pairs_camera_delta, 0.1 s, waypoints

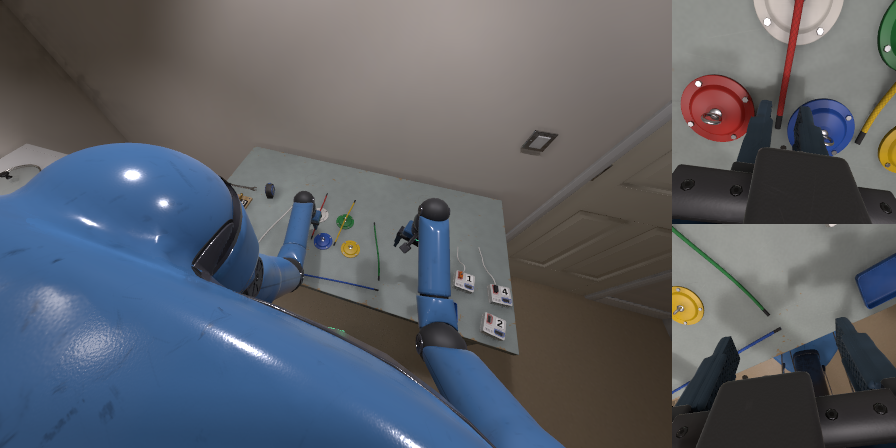R 261 91 784, 0 55 83, 81 48 -32, 94. L -109 7 1042, 5 42 91, 96 22 -15, 24. Camera 938, 0 -55 -83

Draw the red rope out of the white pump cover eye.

R: position x=+0 y=+0 z=-1 | L: position x=+2 y=-3 z=+10 rotation rx=+1.0 ry=-0.5 rz=-0.9
